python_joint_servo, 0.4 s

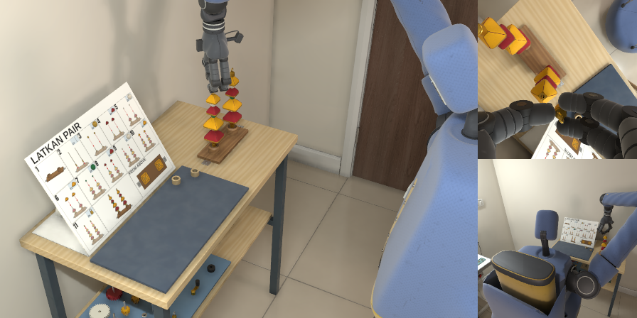R joints 140 27 -132 98 -69 41 16, 774 -199 1019, 0 1 -100, -73 69 1, 2, tips 0 -14 158, 15 10 160, -15 10 160. Torso joints 465. Base. Camera -3 1176 1945, 36 -71 -60, -89 -46 1
arm.servo_j([2.443, 0.473, -2.298, 1.717, -1.204, 0.711, 0.282])
arm.gripper.move(0.002)
arm.move_thumb(0.000, -0.014, 0.158)
arm.move_index(0.015, 0.010, 0.160)
arm.move_middle(-0.015, 0.010, 0.160)
torso.move(0.465)
base.move(0.000, 0.000, 0.000)

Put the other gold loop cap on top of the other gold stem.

arm.servo_j([2.445, 0.462, -2.333, 1.683, -1.194, 0.714, 0.118])
arm.gripper.move(0.000)
arm.move_thumb(0.000, -0.013, 0.158)
arm.move_index(0.015, 0.009, 0.159)
arm.move_middle(-0.015, 0.009, 0.159)
